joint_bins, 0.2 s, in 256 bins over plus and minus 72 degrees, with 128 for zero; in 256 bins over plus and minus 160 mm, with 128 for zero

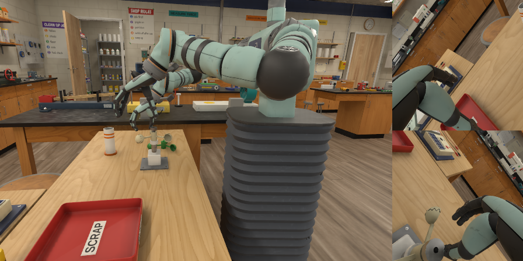R joints 67 17 -68 82 57 -82 85, 513 67 158, 0 -1 -100, 94 33 0, 42, tips 8 12 104, 20 66 105, 6 66 105. L joints 31 70 -22 120 79 -91 73, 470 313 268, 0 0 -100, -100 0 0, 81, tips 13 10 103, 18 -89 104, 3 -90 105. Torso joints 310. Base. Camera 313 925 402, -1 -96 -28, -100 0 2

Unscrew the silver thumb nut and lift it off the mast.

128 123 128 125 126 121 139 116 129 129 128 128 128 128 128 128 128 128 128 128 129 128 128 129 255 128 128 128 128 128 128 128 128 128 128 128 128 128
